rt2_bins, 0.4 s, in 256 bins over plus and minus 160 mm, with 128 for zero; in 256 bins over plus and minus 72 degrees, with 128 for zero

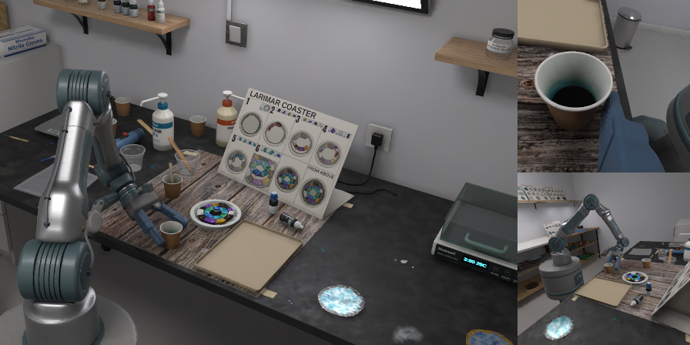R 432 -70 29, -40 -75 -53, -87 50 -4, 80. Base. Camera -878 -606 1034, 85 18 -49, 24 -97 5

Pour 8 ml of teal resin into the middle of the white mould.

0 131 146 142 128 128 128 27 128 128 128
